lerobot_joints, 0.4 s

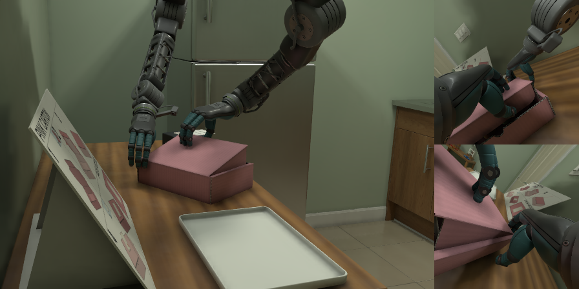R joints -5 44 -64 91 -42 7 49, 210 -94 48, 16 25 -96, 29 91 28, 66, tips 15 6 125, 21 88 125, 4 87 125, -13 87 122. L joints -26 -4 -74 62 89 85 -53, 81 -83 96, 44 1 -90, -86 -29 -42, 46, tips 15 -15 125, 21 -75 125, 4 -77 125, -12 -75 121. Torso joints 636. Base. Camera 457 1029 365, -36 -90 -23, -93 37 2
{"right_j1.pos": -4.8, "right_j2.pos": 43.8, "right_j3.pos": -64.4, "right_j4.pos": 90.8, "right_j5.pos": -42.0, "right_j6.pos": 7.5, "right_j7.pos": 48.8, "right_grip.pos": 69, "right_thumb_x.pos": 14.6, "right_thumb_y.pos": 6.4, "right_thumb_z.pos": 124.9, "right_index_x.pos": 20.7, "right_index_y.pos": 87.6, "right_index_z.pos": 125.0, "right_middle_x.pos": 4.4, "right_middle_y.pos": 86.9, "right_middle_z.pos": 125.3, "right_ring_x.pos": -12.9, "right_ring_y.pos": 87.2, "right_ring_z.pos": 121.9, "left_j1.pos": -26.1, "left_j2.pos": -4.1, "left_j3.pos": -74.2, "left_j4.pos": 61.7, "left_j5.pos": 88.8, "left_j6.pos": 84.8, "left_j7.pos": -53.0, "left_grip.pos": 48, "left_thumb_x.pos": 15.4, "left_thumb_y.pos": -15.2, "left_thumb_z.pos": 124.6, "left_index_x.pos": 21.1, "left_index_y.pos": -74.6, "left_index_z.pos": 125.3, "left_middle_x.pos": 4.1, "left_middle_y.pos": -77.1, "left_middle_z.pos": 124.9, "left_ring_x.pos": -12.2, "left_ring_y.pos": -75.2, "left_ring_z.pos": 121.4, "t1.pos": 636.0, "forward.pos": 0.0, "left.pos": 0.0, "turn_left.pos": 0.0}

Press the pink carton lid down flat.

{"right_j1.pos": -4.9, "right_j2.pos": 44.0, "right_j3.pos": -64.4, "right_j4.pos": 90.9, "right_j5.pos": -42.1, "right_j6.pos": 7.7, "right_j7.pos": 48.7, "right_grip.pos": 66, "right_thumb_x.pos": 14.7, "right_thumb_y.pos": 6.5, "right_thumb_z.pos": 124.9, "right_index_x.pos": 21.7, "right_index_y.pos": 83.0, "right_index_z.pos": 125.1, "right_middle_x.pos": 4.4, "right_middle_y.pos": 87.1, "right_middle_z.pos": 125.3, "right_ring_x.pos": -12.8, "right_ring_y.pos": 86.5, "right_ring_z.pos": 121.7, "left_j1.pos": -25.6, "left_j2.pos": -4.1, "left_j3.pos": -74.3, "left_j4.pos": 61.2, "left_j5.pos": 89.8, "left_j6.pos": 84.4, "left_j7.pos": -52.7, "left_grip.pos": 32, "left_thumb_x.pos": 14.2, "left_thumb_y.pos": -25.9, "left_thumb_z.pos": 122.7, "left_index_x.pos": 20.5, "left_index_y.pos": -76.7, "left_index_z.pos": 125.3, "left_middle_x.pos": 4.1, "left_middle_y.pos": -73.9, "left_middle_z.pos": 125.0, "left_ring_x.pos": -12.2, "left_ring_y.pos": -77.7, "left_ring_z.pos": 121.4, "t1.pos": 635.8, "forward.pos": 0.0, "left.pos": -0.1, "turn_left.pos": 0.0}
